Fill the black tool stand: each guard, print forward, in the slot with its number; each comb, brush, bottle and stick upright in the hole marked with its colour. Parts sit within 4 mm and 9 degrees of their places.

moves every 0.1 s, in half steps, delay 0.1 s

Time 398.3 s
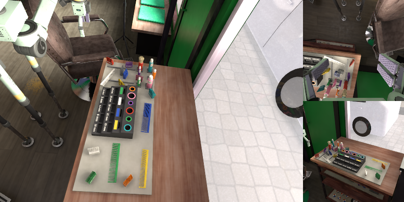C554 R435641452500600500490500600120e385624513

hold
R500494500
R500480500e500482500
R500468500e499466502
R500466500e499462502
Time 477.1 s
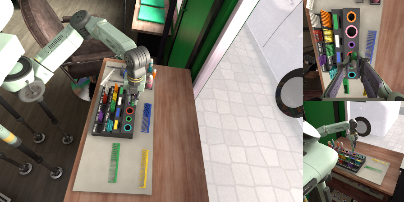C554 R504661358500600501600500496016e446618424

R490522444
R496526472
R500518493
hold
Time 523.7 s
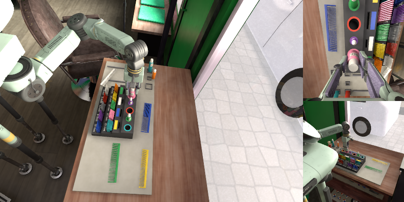C554 R504669379500600500400500504030e437628436

hold
hold
hold
R500500500500500500510
R500500500500500500508
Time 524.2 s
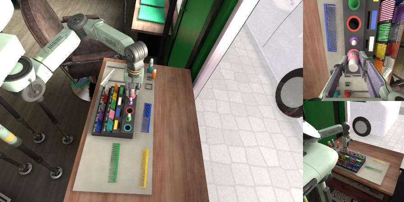C554 R504670379500600500400500504030e437629437

hold
hold
hold
hold
R499482502
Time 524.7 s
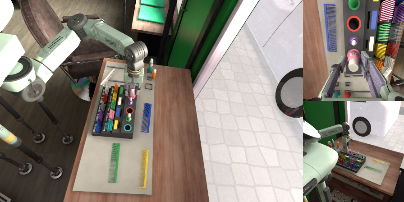C554 R504670379500600500400500504039e437629437

R499460502
R502436504
R509424513
R527432540
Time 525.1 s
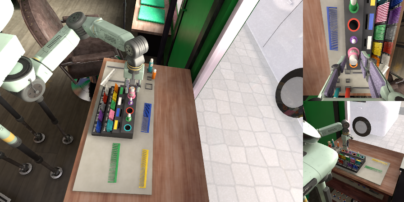C554 R504660380500600500400500504039e437624434

R545454568502500501497
R557476586
R560488589
R558496588
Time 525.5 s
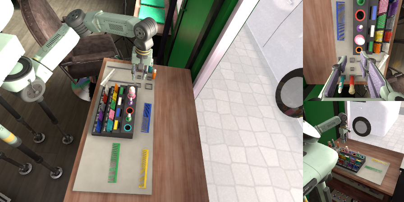C554 R512651392500600500400500504036e438622433

R557502590
R560510589
R558518588
R556532584501500498497
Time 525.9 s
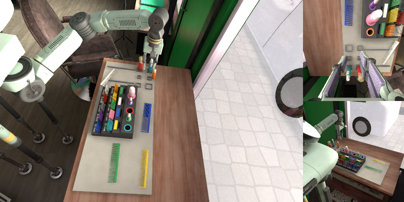C554 R524651411499600500400499504036e443623430

R550548574
R540566560
R528574541
R515564521
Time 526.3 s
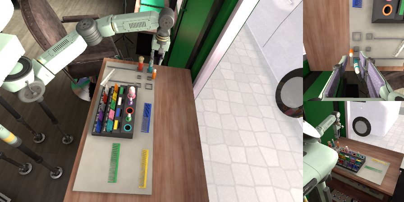C554 R534660427499600499400499504033e449628427

R506548509
R501522503
hold
hold
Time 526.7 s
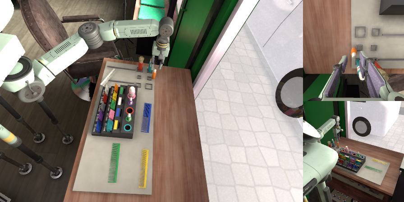C554 R536671430500600500400500504033e449633429

hold
R500516500
R497534501
R497546501
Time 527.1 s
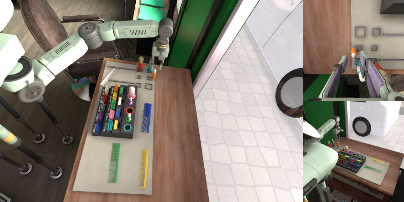C554 R536673430500600500400500504033e449634429

R500548500
R501544498
R500534500
R499520502
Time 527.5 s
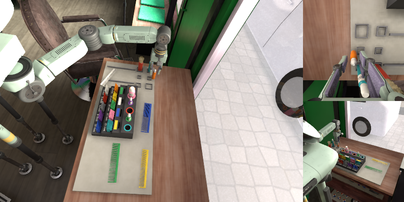C554 R536682430500600500400500504033e448639432

hold
R500500500
R501498498500500500480
hold
R500500500
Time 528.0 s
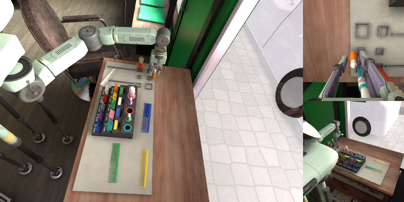C554 R536684430500600500400500504032e447640432

hold
hold
hold
hold
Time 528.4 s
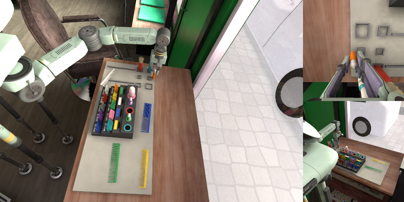C554 R536684430500600500400500504019e447640432

hold
R500480500
R498456499
R490426489
R482410477
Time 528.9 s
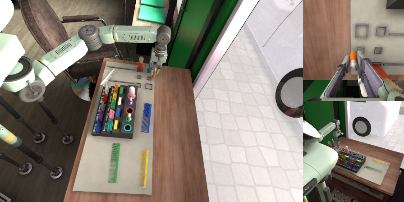C554 R536680430500600500400500504019e448638432

R466412457
R449432438
R437456423
R429476413
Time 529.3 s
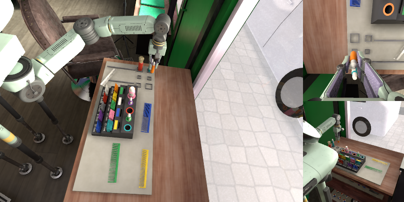C554 R529662421501600501400501504019e443629432

R428492412
R426502411
R430510416
R437516423
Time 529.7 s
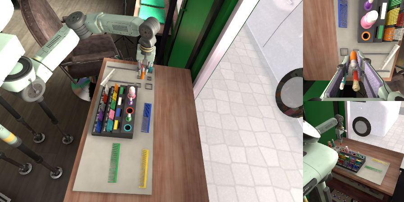C554 R514659403501600501400501504019e435626437

R457524445
R479530473
R492524490
hold
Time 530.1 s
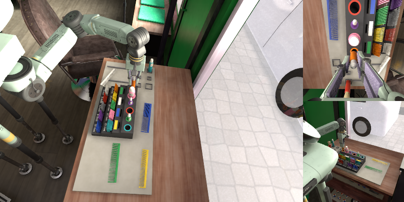C554 R505664391500600501400500504019e432628439

hold
hold
hold
R500504500
R500508500
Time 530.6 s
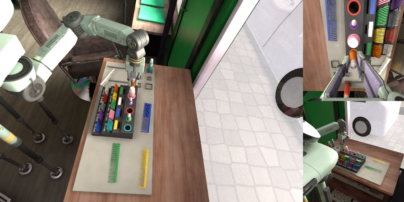C554 R504665391500600500400500504019e432628439

R500510500
R500510500
R500510500
R500510500
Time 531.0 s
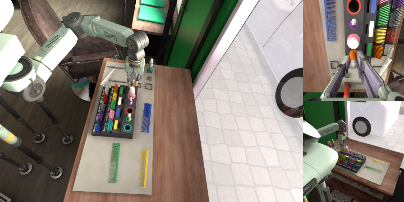C554 R504667391500600500400500504019e432629439

R501512498
R501512498
R500510500
R500510500
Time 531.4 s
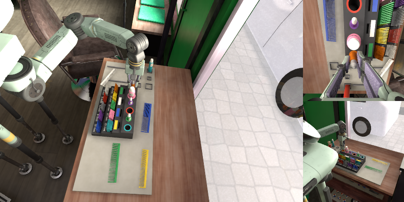C554 R504669391500600500400500504019e432630440

R500510500
R500510500
R500510500
R500510500
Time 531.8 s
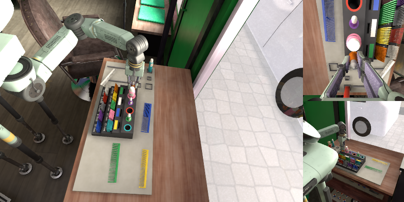C554 R504672391500600500400500504019e432631440

R500510500
R500508500
R500506500
hold
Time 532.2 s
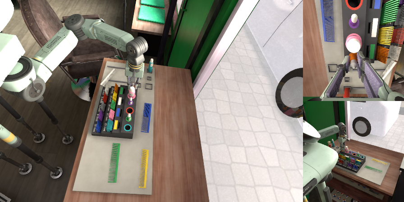C554 R504673391500600500400500504019e432633441

hold
R500500500500500500510
R500500500500500500509
hold
hold
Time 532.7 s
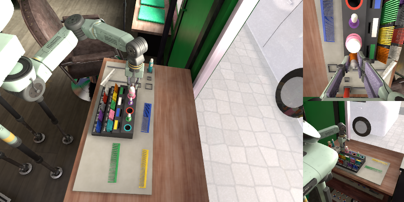C554 R504674391500600500400500504026e432633441

hold
hold
R501482498
R500462500
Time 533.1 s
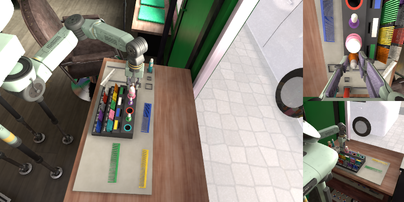C554 R504673391500600500400500504028e432633441

R501440506
R502430515500500500503
R511444547
R516468581500500500506
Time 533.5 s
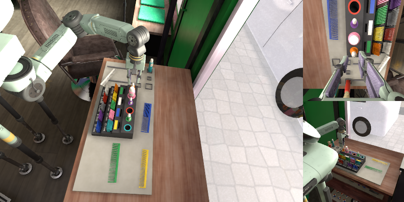C554 R505660395500600500400500504031e431626439

R518486599e471478505
R518492599500500500503e475476503
R518496599
R521502603502500501503
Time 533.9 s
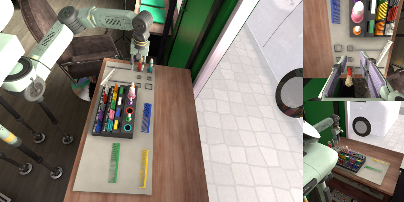C554 R509657413500600500400500504037e427624440

R519506602
R518508599
R516516591
R515522578
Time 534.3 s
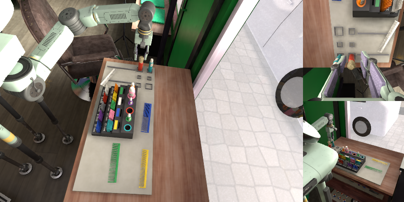C554 R512658435499600499400499504040e427626440

R511528554
R507526530501500498503
R504518509
hold
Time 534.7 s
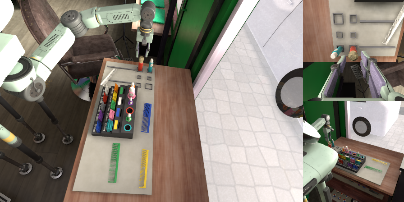C554 R514663445500600499400500504041e428629441

R500500500
hold
hold
hold
R500518500
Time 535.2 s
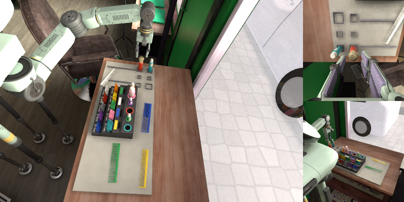C554 R514664445500600500400500504043e428629441

R502538501
R502552501
R500554500
R500556500
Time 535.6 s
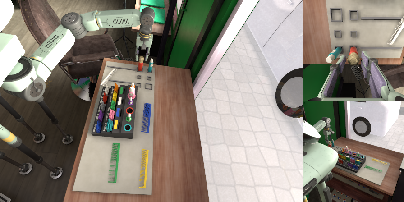C554 R514672445500600500400500504043e427633443

R500556500
R500550500
R500540500
R500522500
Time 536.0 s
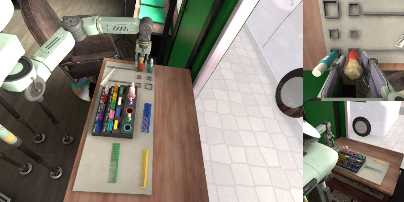C554 R514684445500600500400500504043e426639445

hold
hold
R500498500500500500478
hold
hold
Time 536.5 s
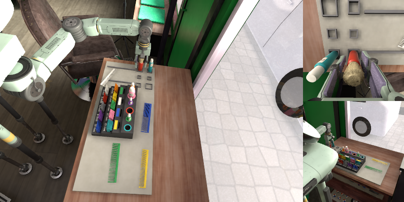C554 R514685445500600500400500504043e426640445

R500500500
hold
hold
hold
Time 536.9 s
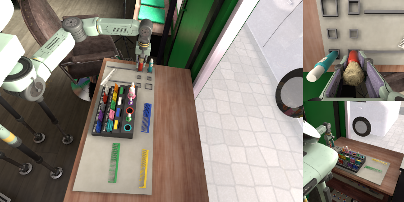C554 R514685445500600500400500504027e426640445

hold
R500480500
R500458500
R499430494
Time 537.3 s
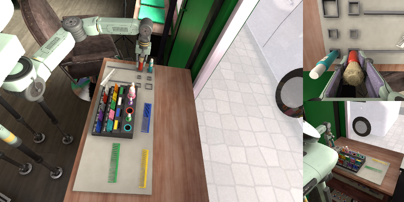C554 R515682445500600500400500504026e426639445

R497410486
R496400472
R494402456
R493414439
